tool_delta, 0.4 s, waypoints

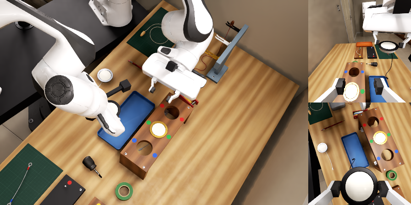R -26 944 432, 39 88 26, 55 0 -84, 64. L 134 943 493, -51 23 -83, -84 7 54, 50. Camera 1221, 11 89 44, 99 -12 0

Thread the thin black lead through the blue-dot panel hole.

R549561470497511505490 L489501530498503497500
